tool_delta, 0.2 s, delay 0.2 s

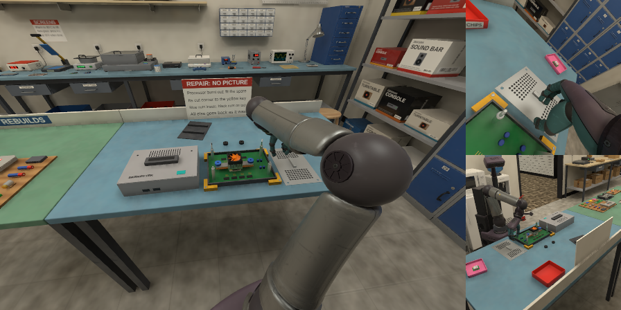R 190 410 559, 4 100 1, 95 -4 30, 36, tips 15 22 124, 24 72 125, 7 72 125, -10 41 63, -21 39 59. Base. Head -24 37. Camera 1341, 0 60 80, 100 0 0

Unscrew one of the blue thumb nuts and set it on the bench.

R517389482504501459501t500500500i500499500m500500500r500500503l500500501 B500500500
